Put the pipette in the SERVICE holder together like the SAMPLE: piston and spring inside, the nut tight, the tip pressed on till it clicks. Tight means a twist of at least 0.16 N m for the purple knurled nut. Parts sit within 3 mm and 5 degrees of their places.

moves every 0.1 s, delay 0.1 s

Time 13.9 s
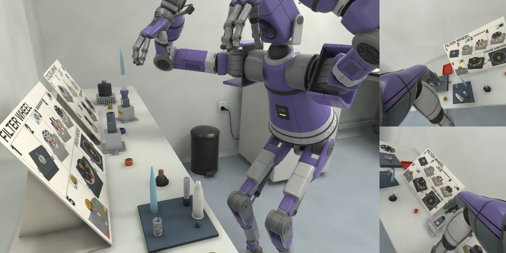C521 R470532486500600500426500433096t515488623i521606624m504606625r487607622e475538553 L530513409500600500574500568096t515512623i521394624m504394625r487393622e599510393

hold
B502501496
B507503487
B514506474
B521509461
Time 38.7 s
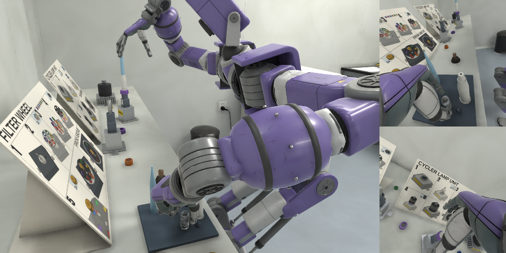C521 R446532531500600500400500492096t515488623i521606624m504606625r487607622e491537582 L496598368519596522576500435018t515477624i515429626m507457574r490460566e573533350

hold
L500500500
Lt500498500i500505499
Lt500495500i501507499
hold
Lt500496500i500504500
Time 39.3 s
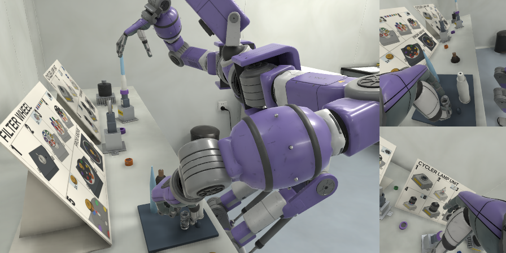C521 R446532531500600500400500492096t515488623i521606624m504606625r487607622e491537582 L497598368519596522576500435014t515475624i515433625m507457574r490460566e573533350

Lt500496500i500503500
Lt500496500i500503500
Lt499496500i500504500
Lt499500500i499500500
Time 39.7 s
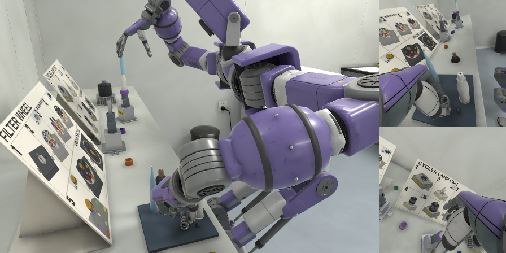C521 R446532531500600500400500492096t515488623i521606624m504606625r487607622e491537582 L497598368519596522576500435007t515470624i515437625m507457574r490460566e573533350

Lt500496499i500503499
Lt501492497i501508497m500500497r500500497
L500498500t502489497i502510497
L500490500m500500497r500500497
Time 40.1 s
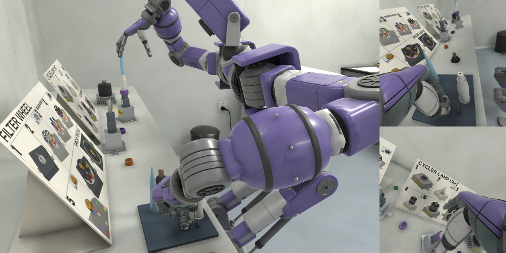C521 R446532531500600500400500492096t515488623i521606624m504606625r487607622e491537582 L497598368519596522576500435006t515468624i515438625m507457573r490460565e573533350

L500479500i501510497m500500497r500500497
L500464501t501490497i501510497m500500497
L498453503m500500497r500500497
L495448508500499500500
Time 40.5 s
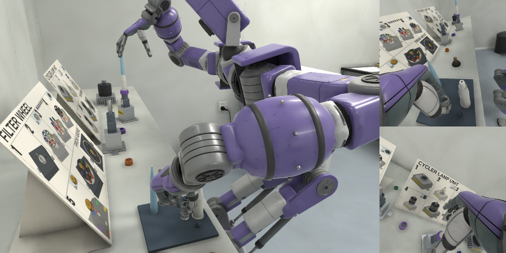C521 R446532531500600500400500492096t515488623i521606624m504606625r487607622e491537582 L496589368519596522576500435005t516468624i515439625m507457569r490459561e575532351

L490450516501497500500m500500497r500499497
L483456527501495500500
L478466536501494500500m500500497r500499498e481505493
L474477543500493499500
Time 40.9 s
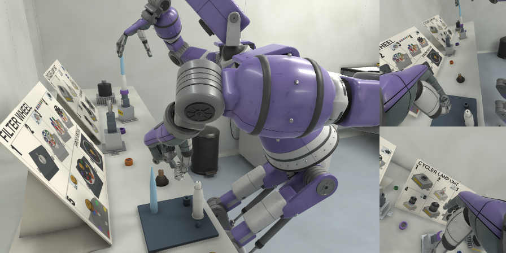C521 R446532531500600500400500492096t515488623i521606624m504606625r487607622e491537582 L492569374518596523579500438005t516467624i515439625m507457566r490459558e574531351

L471485546500492500500m500499498r500499499
L470490548501492500500
L470491548501492501500
L471492547501492501500
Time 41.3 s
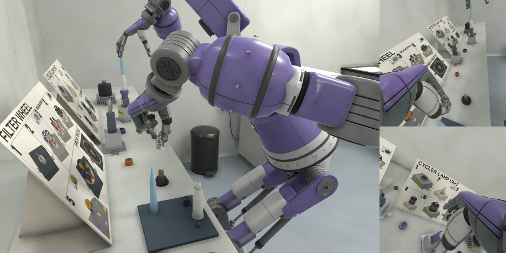C521 R446532531500600500400500492096t515488623i521606624m504606625r487607622e490537581 L481561393516596524585499447005t516467624i515439625m507456563r490458556e561534347

L471493547501491500500
L471492548500491500500
L471492548500492501500
L470492548500492501500e434506515
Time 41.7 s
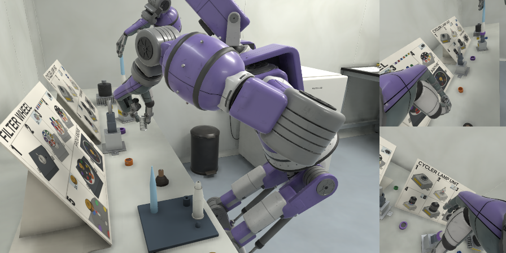C521 R446532531500600500400500492096t515488623i521606624m504606625r487607622e490537581 L468558413513596526591499458005t516467624i515439625m507456563r490457556e538540346

L470492547501491500500
L471492547501491500500
L471493548500492500500
L470492549500492501500
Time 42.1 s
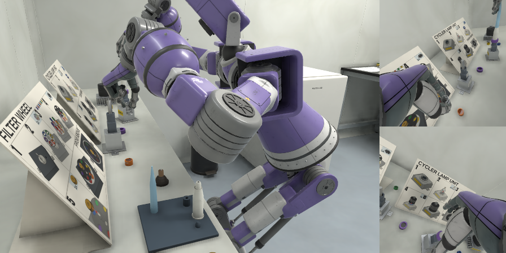C521 R446532531500600500400500492096t515488623i521606624m504606625r487607622e491537582 L456554433510595528595499469005t516467624i515439625m507456563r490457556e510542354

L471492548500492501500
L471492547500491500500e457488540
L471493546500491500500e463484542
L472496545500492501500
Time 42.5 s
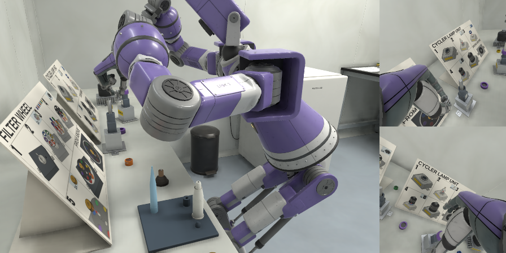C521 R446532531500600500400500492096t515488623i521606624m504606625r487607622e490537581 L443551453507596529598499480005t516467624i515439625m507456563r490457556e488538371

L475500541500493501500
L482507528500495500500
L490512514500497500500
L496510504
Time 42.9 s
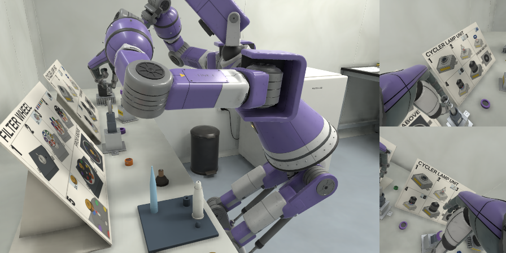C521 R445532531500600500400500492096t515488623i521606624m504606625r487607622e490537581 L433551470504596529599499489005t516467624i515439625m507456563r490457556e477534387

hold
L500501500
hold
hold
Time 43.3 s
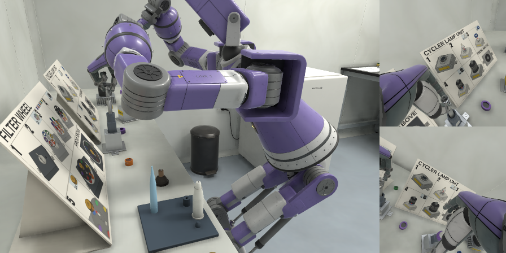C521 R446532531500600500400500492096t515488623i521606624m504606625r487607622e490537581 L432553472503596529600500491005t516467624i515439625m507456563r490457556e477536388

L500502499
L500504499
L500505500
L500505500
L500504500
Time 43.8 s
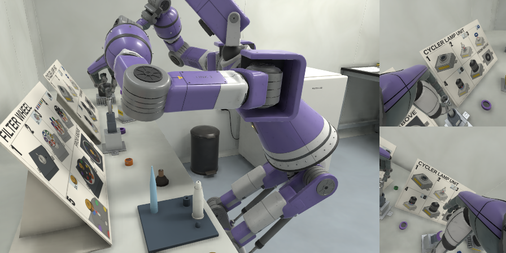C521 R446532531500600500400500492096t515488623i521606624m504606625r487607622e491537582 L432554471503596529600500491005t516467624i515439625m507456563r490457556e477536388

L500503500
L500503500
L500504500
L500505500
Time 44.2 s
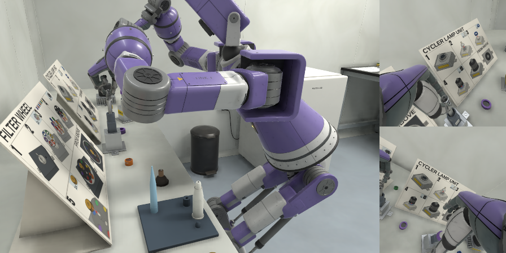C521 R446532531500600500400500492096t515488623i521606624m504606625r487607622e491537582 L432556471503596529600500491005t516467624i515439625m507456563r490457556e477537387

L500506500
L500506500
L500506500
L500505500
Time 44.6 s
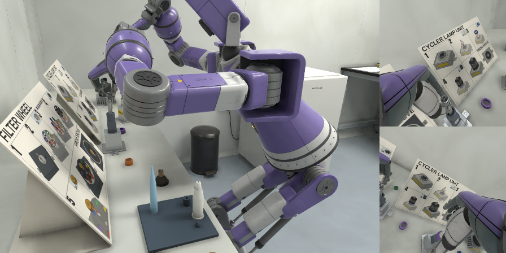C521 R446532531500600500400500492096t515488623i521606624m504606625r487607622e491537582 L432558472503596529600500491005t516467624i515439625m507456563r490457556e477539387

L500505499
L500505499
L500506500
L500506501
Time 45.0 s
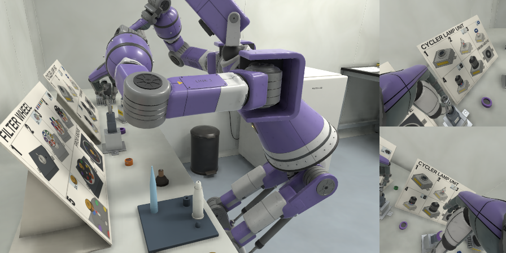C521 R446532531500600500400500492096t515488623i521606624m504606625r487607622e490537581 L432560471503596529600500491005t516467624i515439625m507456563r490457556e477540387

L500506500
L500506500t500491498m500499500
L500505500
L500505500
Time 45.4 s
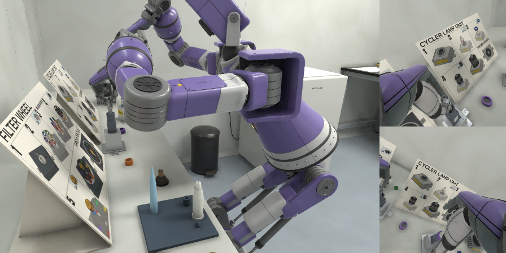C521 R446532531500600500400500492096t515488623i521606624m504606625r487607622e490537581 L432563471503596529600500491005t515468624i515439625m507455563r490457556e477542386

L500506500
L500506500
L500505500
L500505500
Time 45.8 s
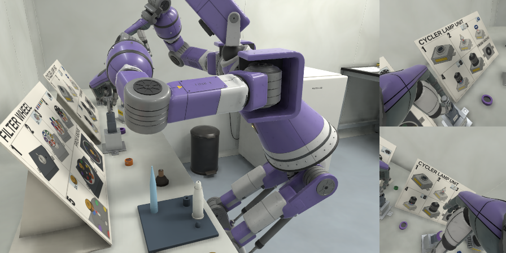C521 R446532531500600500400500492096t515488623i521606624m504606625r487607622e490537581 L432565471503596529600500491006t515468624i515439625m507455563r490457556e477543386

L500506500
L500506500
L500505500
L500504500
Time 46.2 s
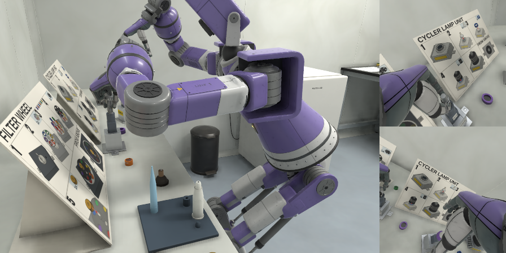C521 R446532531500600500400500492096t515488623i521606624m504606625r487607622e490537581 L432568471503596529600500491006t515468624i515439625m507455563r490457556e478544386

L500503500
L500503500
L500503500
L500503500e500498500
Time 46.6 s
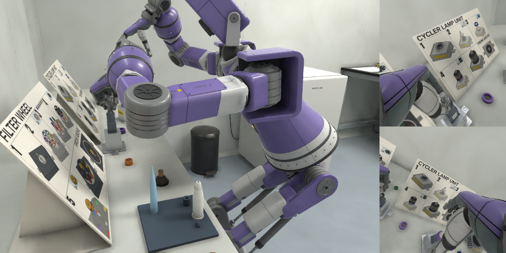C521 R446532531500600500400500492096t515488623i521606624m504606625r487607622e490537581 L432569471503596529600500491006t515468624i515439625m507455563r490457556e478545386

L500500500
hold
hold
hold
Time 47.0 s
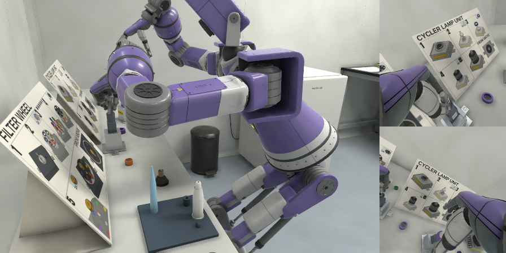C521 R446532531500600500400500492096t515488623i521606624m504606625r487607622e490537581 L432569471503596529600500491006t515468624i515439625m507455563r490457556e478545385

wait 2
L500500500t501491497i501509497
L500499500t501496499i501504499
Lt500501500i500499500
L500497500t500501500
L500488500t500502500i500499500
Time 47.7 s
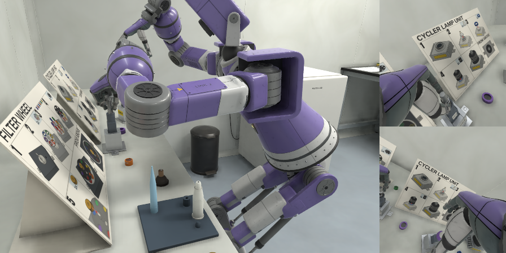C521 R446532531500600500400500492096t515488623i521606624m504606625r487607622e490537581 L432569471503596529600500491008t515469624i516438625m507455563r490457556e478545385

L501478499t500502500i500498500
L504467494t500504500i500496500
L509464487t500509500i499490500m500502503r500501504
L519476473501501500500m499501506r500502506
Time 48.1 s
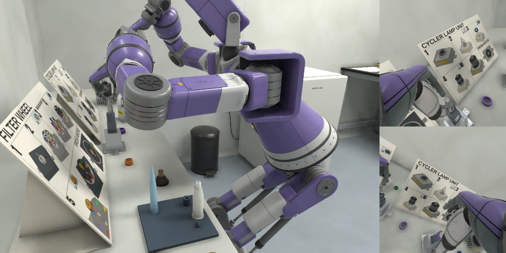C521 R445532531500600500400500492096t515488623i521606624m504606625r487607622e490537581 L433558470503596529600500491013t515473624i515434625m507455563r490458556e478540386

L527494460501502500500i500495500m499500506r500502506
L531504452501503500500m500500506r500501505
L533506451m500500502r500500504
L533507453500503499500m500500502
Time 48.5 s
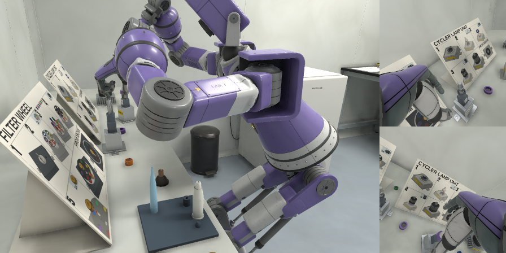C521 R446532531500600500400500492096t515488623i521606624m504606625r487607622e490537581 L444555453503595531599501488023t515479624i515427625m506456571r490460564e487540372

L532507454500503499500m500500503
L532507453500503499500e559500463
L532507453e566497466
L532506453501502499500e573494472
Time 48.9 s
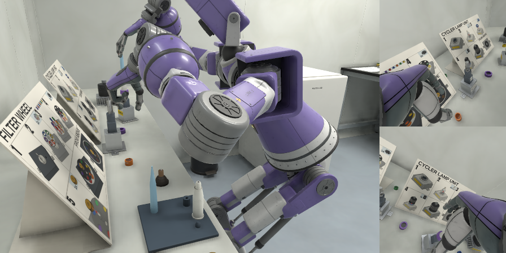C521 R445532531500600500400500492096t515488623i521606624m504606625r487607622e491537582 L458558433504595531599501484023t515479624i515427625m506456574r490460566e509543355

L532506453501503499500
L532506452501503499500
L533506452
L532506452501502499500
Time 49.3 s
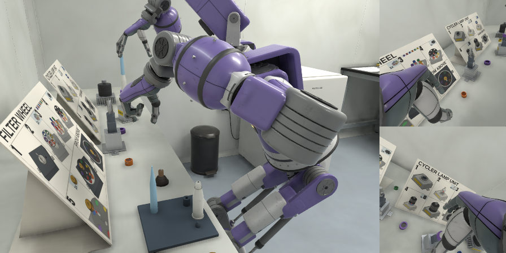C521 R446532531500600500400500492096t515488623i521606624m504606625r487607622e491537582 L472561414506595532598500481023t515479624i515427625m506456574r490460566e542539345

L532506453501503499500e571483514
L531506453e560490518
L532506453500502500500e551496520
L533506451500503500500e544499520
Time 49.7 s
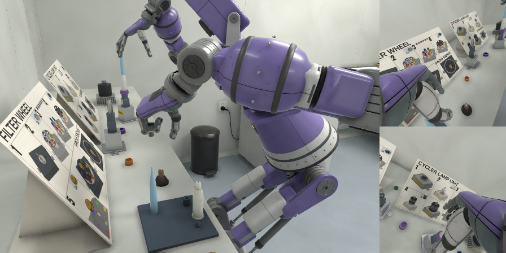C521 R446532531500600500400500492096t515488623i521606624m504606625r487607622e490537581 L485563394507594533598500479023t515479624i515427625m506456574r490460566e572531350

L532506453e534503518
L530509456500503499500e525506514
L526512462
L518515472500502499500
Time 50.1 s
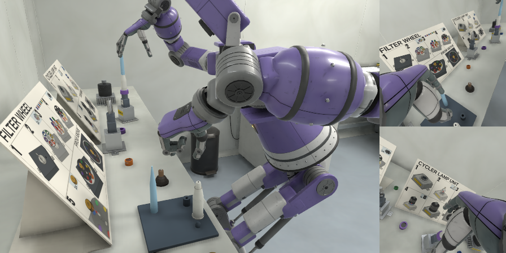C521 R446532531500600500400500492096t515488623i521606624m504606625r487607622e490537581 L498566375508594534597501475023t515479624i515427625m506456574r490460566e589533358

L510516485
L504511494
hold
hold
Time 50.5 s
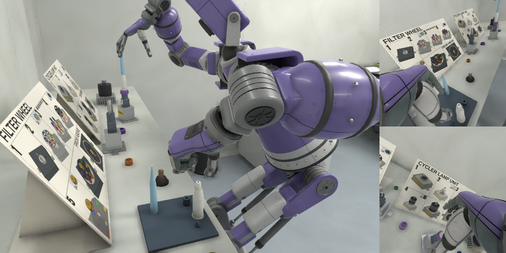C521 R446532531500600500400500492096t515488623i521606624m504606625r487607622e491537582 L502571369509594534597501474023t515479624i515427625m506456574r490460566e592534360

hold
L500509503
L501519506
L502527509
L503531511
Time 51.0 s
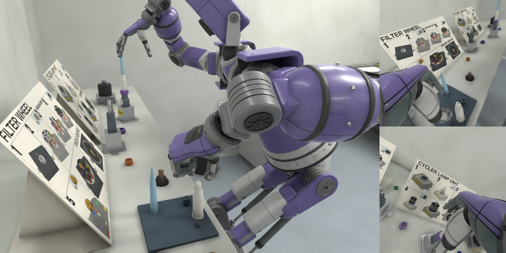C521 R446532531500600500400500492096t515488623i521606624m504606625r487607622e491537582 L502575370509594533597500474023t515479624i515427625m506456574r490460566e592534361

L504532511
L503529510
L502524508
L501516506e500504500
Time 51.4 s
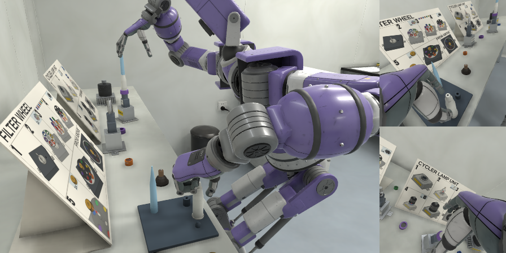C521 R446532531500600500400500492096t515488623i521606624m504606625r487607622e491537582 L504588375509594534597500474023t515479624i515427625m506456574r490460566e594534362

L501508503
hold
hold
hold
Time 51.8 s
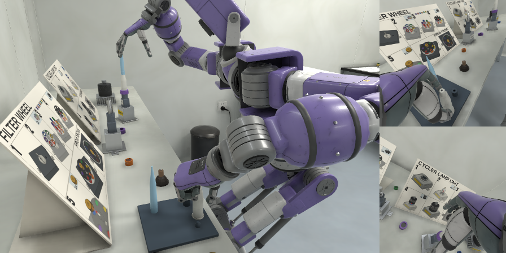C521 R446532531500600500400500492096t515488623i521606624m504606625r487607622e490537581 L504592376509594533597500474023t515479624i515427625m506456574r490460566e594535362

L500500500t500495500i500504500
hold
Lt500495500i500504500
Lt500496500i500504500
Lt500496500i500504500
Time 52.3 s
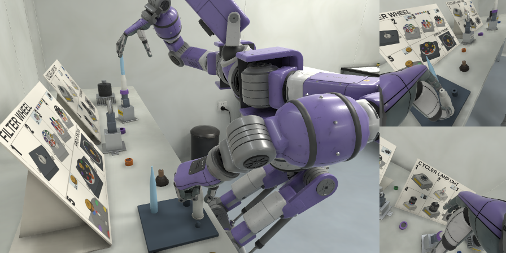C521 R446532531500600500400500492096t515488623i521606624m504606625r487607622e490537581 L504592376509594533597500474015t515474624i515431625m506456574r490460566e594535362

Lt500496500i500504500
Lt500496500i500504500
Lt500501500i500502500
Lt500497499i500504499
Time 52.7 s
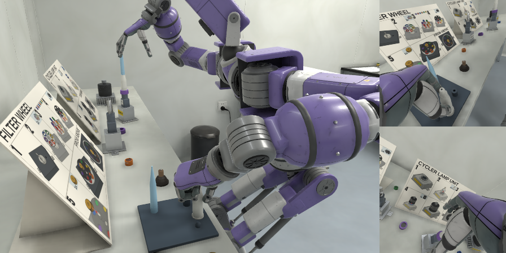C521 R446532531500600500400500492096t515488623i521606624m504606625r487607622e490537581 L504592376509594533597500474010t515471625i515435626m506456574r490460566e594535362

Lt501492498i501507498m500500497r500500498
Lt501488497i501510497r500500497
Lm500500497r500500497
L500495500t501489497i501510497m500500497r500500497
